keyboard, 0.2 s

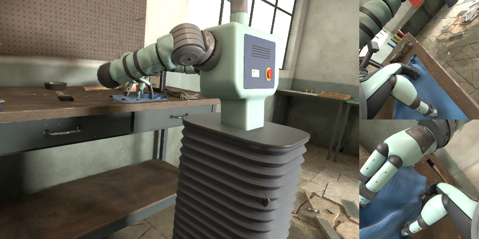R -226 190 1294, -3 100 -3, -76 -4 -65, 76, tips 13 -5 104, 18 84 105, 3 83 105. L -161 190 1228, 3 100 3, -64 4 -77, 76, tips 13 5 104, 18 -83 105, 3 -84 105. Base. Camera 1085, 2 23 97, 100 -9 0

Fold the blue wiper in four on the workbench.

R> x3 thumb -1 3 0 index 0 -3 0 middle 0 -3 0 L> f2 x4 thumb 0 -3 0 index 0 3 0 middle 0 3 0
